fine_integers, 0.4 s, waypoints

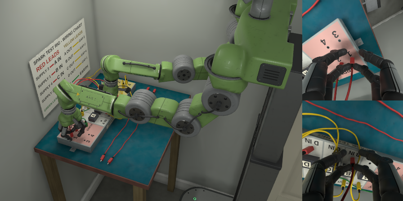R 598 -6 73, 8 3 -100, -33 94 0, 24, tips 18 -20 147, 18 20 147, -18 9 142, -18 -9 142. L 674 204 73, 7 -6 -100, 53 85 -1, 25, tips 18 20 146, 18 -20 147, -18 -9 143, -18 8 143. Base. Camera 21 1010 1092, 26 -72 -64, -93 -36 2
59813,-572,7345,-5161,30083,278,2439,1840,-2000,14656,1842,2039,14660,-1842,858,14221,-1842,-919,14241,67387,20446,7334,8359,29401,-514,2454,1847,2023,14645,1842,-2031,14656,-1842,-933,14279,-1842,831,14256,0,0,0

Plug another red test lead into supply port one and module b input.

59669,-601,6829,-5173,30097,288,2428,1840,-2016,14659,1842,2010,14652,-1842,-484,13553,-1842,458,13606,67281,20406,6895,8367,29387,-421,2452,1847,1979,14646,1842,-1987,14650,-1842,462,13654,-1842,-439,13650,12,-3,-2
